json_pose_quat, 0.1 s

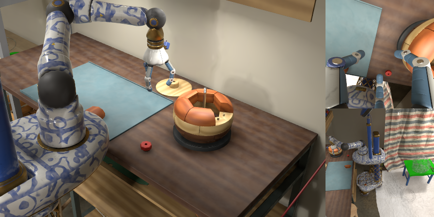R 494 -2 172, 2 0 -100, -25 -97 -1, 78, tips 0 -47 147, 40 23 147, -40 23 146. Base. Camera -484 -912 918, 63 56 -54, 67 -74 1
{"arm": {"position": [0.494, -0.002, 0.172], "rotation": [0.002, -0.992, 0.125, -0.008], "gripper": 0.078, "thumb": [0.000, -0.047, 0.147], "index": [0.040, 0.023, 0.147], "middle": [-0.040, 0.023, 0.146]}, "base": [0.000, 0.000, 0.000]}

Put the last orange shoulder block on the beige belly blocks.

{"arm": {"position": [0.445, 0.042, 0.151], "rotation": [-0.002, -0.997, 0.073, -0.003], "thumb": [0.000, -0.048, 0.147], "index": [0.041, 0.023, 0.147], "middle": [-0.040, 0.023, 0.147]}}
